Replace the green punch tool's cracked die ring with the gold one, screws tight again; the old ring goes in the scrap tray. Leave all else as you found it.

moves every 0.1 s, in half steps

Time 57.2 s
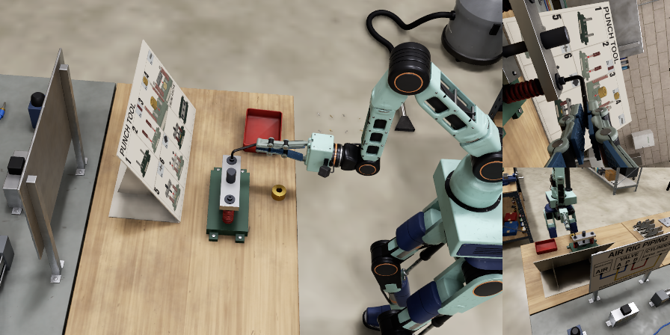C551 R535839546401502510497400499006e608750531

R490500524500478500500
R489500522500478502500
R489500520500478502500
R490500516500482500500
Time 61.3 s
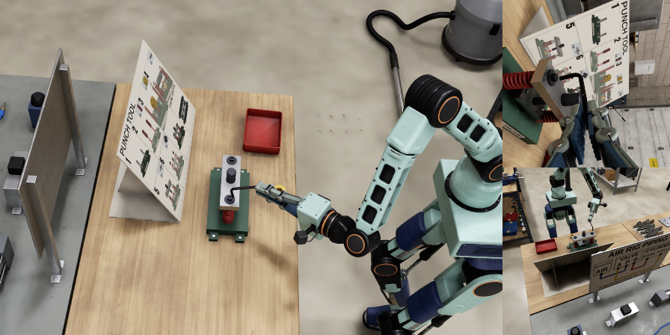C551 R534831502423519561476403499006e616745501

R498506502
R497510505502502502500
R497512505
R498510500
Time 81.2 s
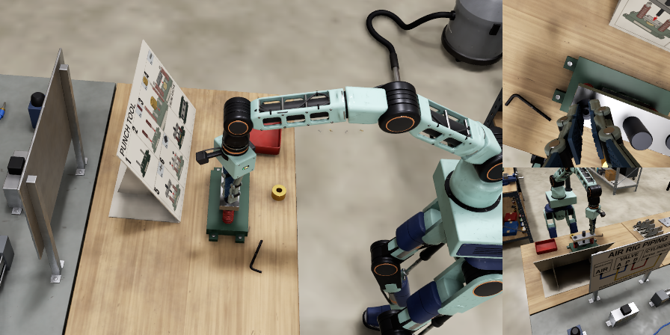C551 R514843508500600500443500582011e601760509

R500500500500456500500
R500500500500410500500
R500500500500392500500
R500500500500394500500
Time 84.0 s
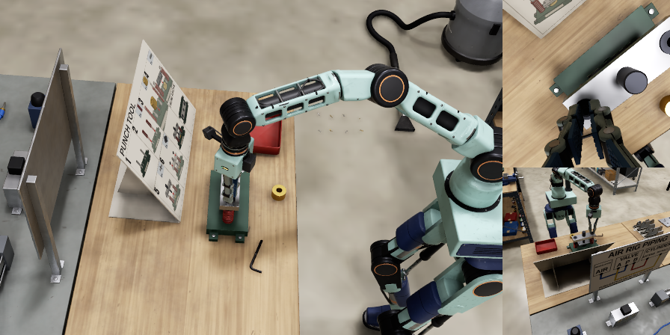C551 R513842507500600500543500590011e598765532

hold
hold
R502500500500500500510
R502500500500500500509
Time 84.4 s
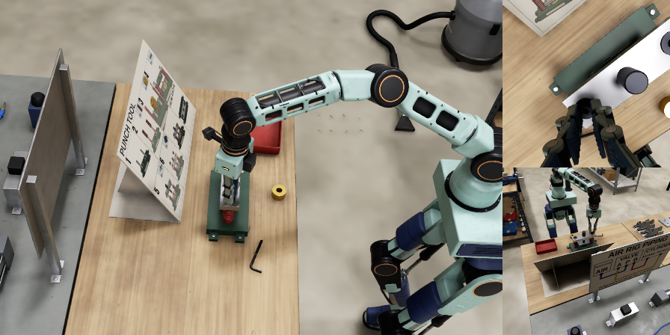C551 R514842507500600500542500591019e598765532

hold
hold
R498500500500526500512
R500500500500568500500
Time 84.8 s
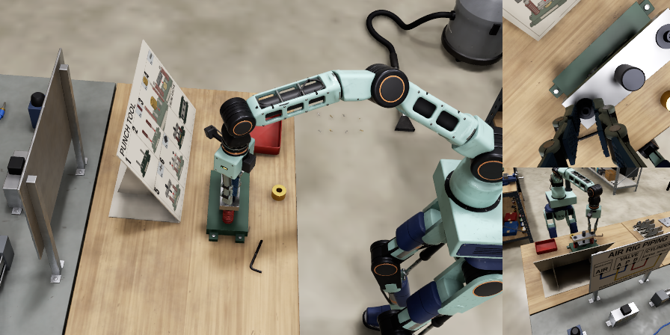C551 R514842507500600500555500584022e598765531

R500498500500596500500
R500496500500606500500
R500496500500608500500
R500500500500606500500
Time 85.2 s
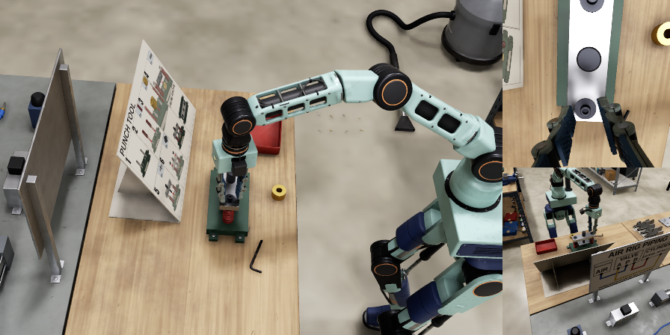C551 R514842508500600500596500529032e599763528

R500502500500606500500
R500500500500608500500
R500498498500606500500
R500500500500608498500e500500490
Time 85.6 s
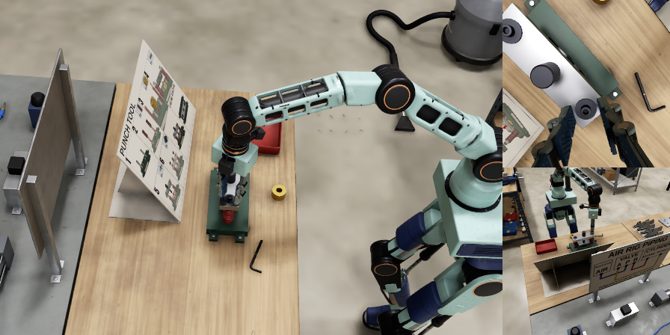C551 R514842507500600500582500443032e600761525

R500500500500606498500
R500500502500608500500
R500500498500606500500
R500500498500606500500
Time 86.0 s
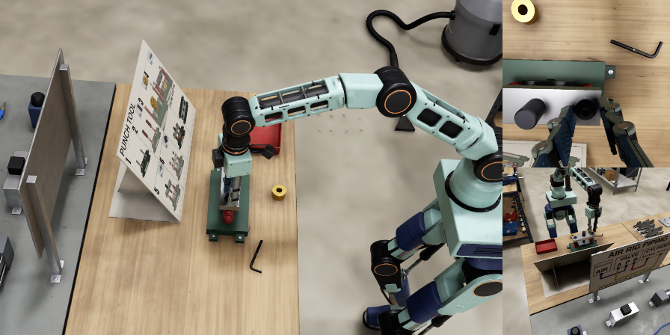C551 R514842507500600500516500401032e600761522

R498500500500608500500
R500498500500606500500
R500500500500608500500
R500500500500606500500
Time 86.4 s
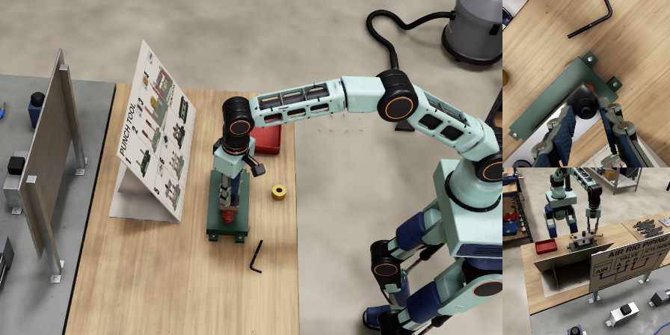C551 R514842508500600500440500420032e600760518

R500500500500606498500
R500500500500606498500
R500502500500606500500
R500500500500608500500
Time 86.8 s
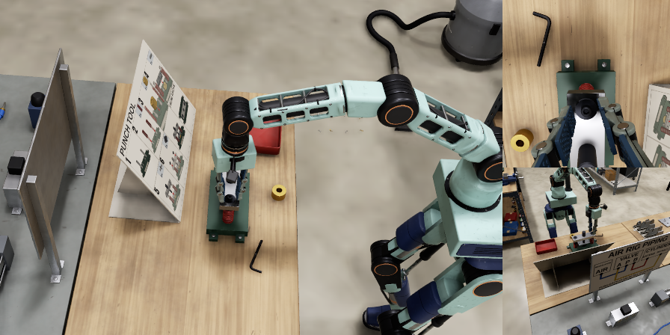C551 R514842508500600500401500488032e601760514

R502500500500606500500
R500502500500606500500
R500502500500606500492
R500502500500608498500e498504490
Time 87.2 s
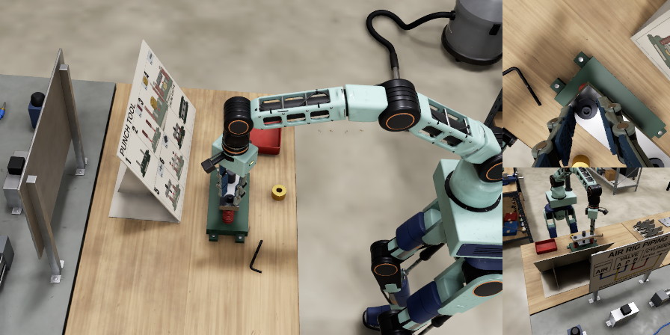C551 R514842508500600500423500563029e601760510

R500502500500582498500
R500502502500540500500
R500500500
hold
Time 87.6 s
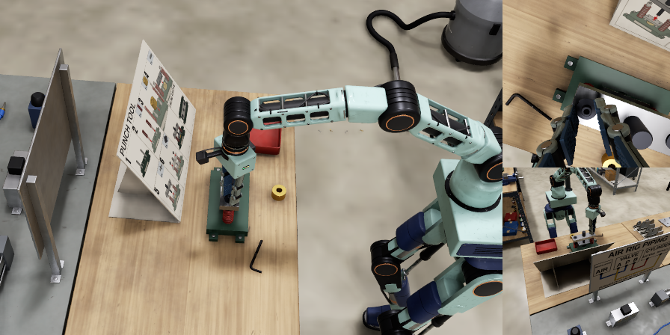C551 R514842508500600500443500582024e601760509

R500500500500500500476
hold
hold
hold
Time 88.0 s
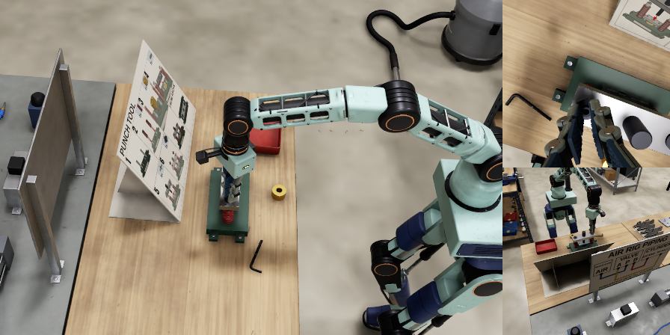C551 R514843508500600500443500582011e601760510

hold
hold
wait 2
R500500500500454500500
R500500500500410500500
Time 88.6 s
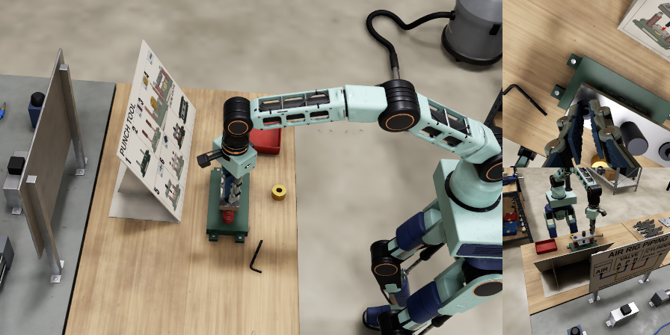C551 R514843508500600500426500567011e601760510

R500500500500394500500
R500500498500394500500
R500500498500394500500
R500500498500392500500
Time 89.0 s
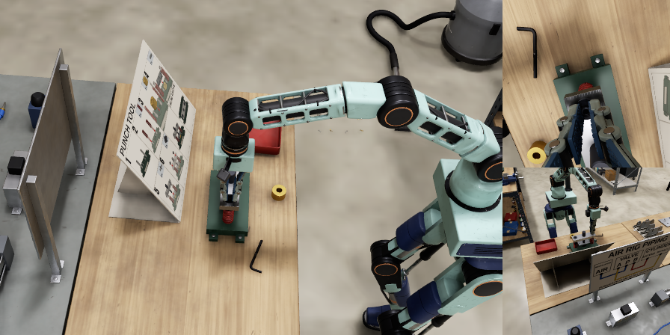C551 R514842508500600501400500493011e600760513

R502500500498394500500
R502500500498394500500
R502500500500394500500
R502500498500394500500
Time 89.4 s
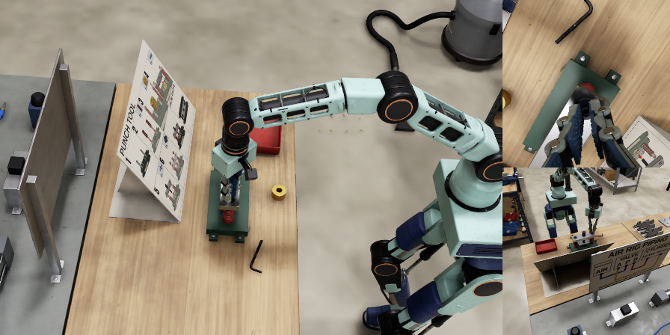C551 R513842508500600501435500424011e600760517

R502500500500394500500
R502500500498392500500
R502500500500394500500
R502500500500392500500
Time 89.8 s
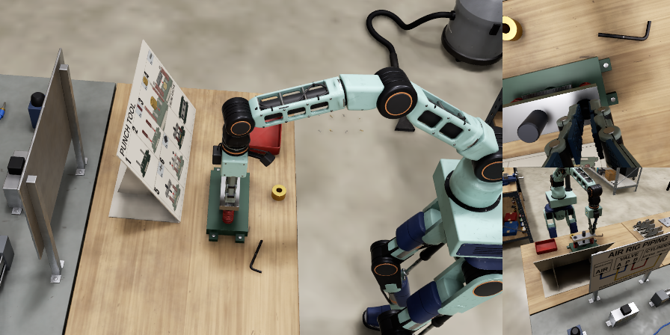C551 R513842508499600501510501401011e600760520

R502500500500392498500e494510523
R502500500500394498500
R502500500500394500500
R502500500500392500500
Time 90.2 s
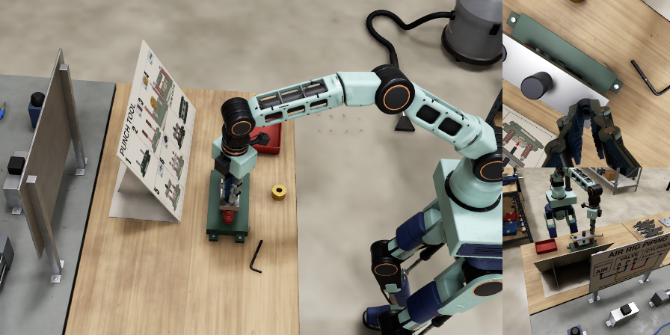C551 R513842507499600501579501439011e600761524

R500500500500394500500
R500500500500394500500
R500500500500394500500
R500500500500392500500
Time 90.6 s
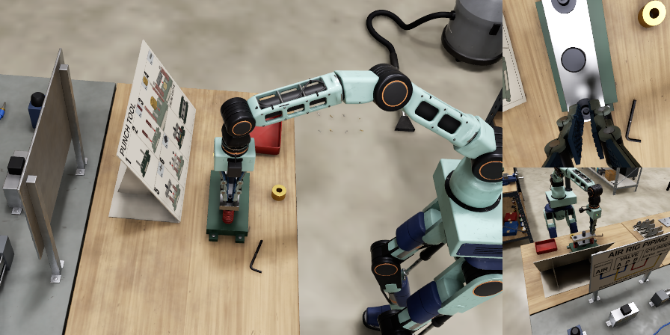C551 R514842507500600500599500515011e599763527

R500500500500394500500
R500500500500394500500
R500500500500394500500
R500500500500400500500
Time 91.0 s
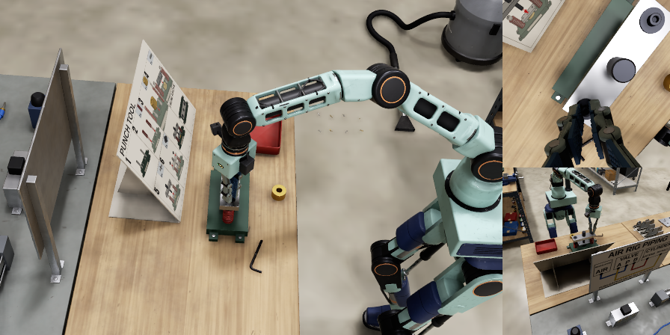C551 R514842507500600500559500581011e598764530

R500500500500438500500
hold
hold
R500500500500500500500
R500500500500500500510
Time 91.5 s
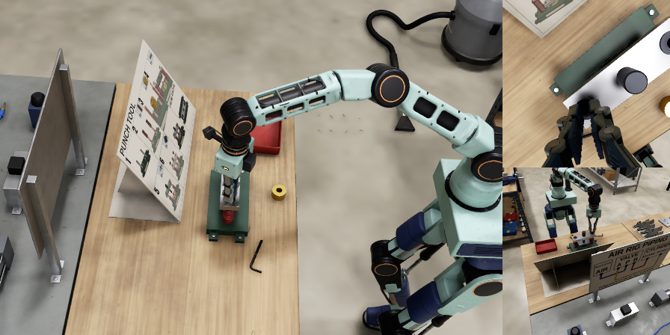C551 R514842507500600500543500590011e598765531

R500500500500500500509
hold
hold
R500500500500506500512
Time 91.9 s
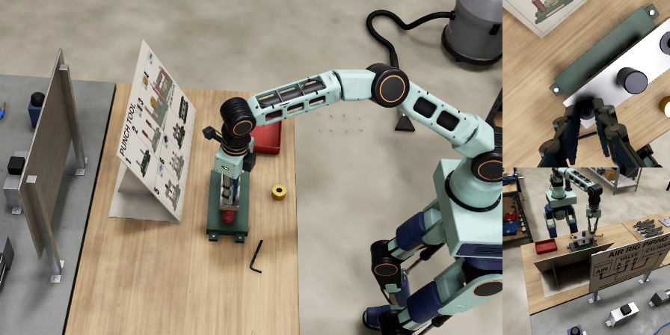C551 R514842507500600500543500590020e598765531

R500498500500544500500
R500498500500586500500e501498494
R500498498500604500500
R500498500500606500500
